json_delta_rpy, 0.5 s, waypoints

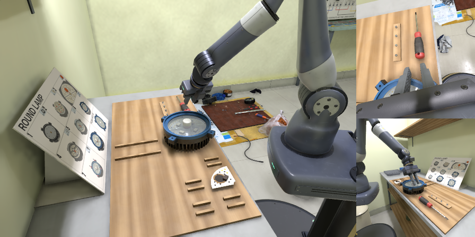R 478 -138 114, 30 -46 -83, -84 -54 0, 23. Camera 384 695 545, 15 -84 -52, -99 -16 -2

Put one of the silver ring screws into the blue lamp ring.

{"arm": {"position": {"x": 131.0, "y": -105.3, "z": -50.3}, "rotation": {"roll": 29.1, "pitch": 17.6, "yaw": 3.8}}}
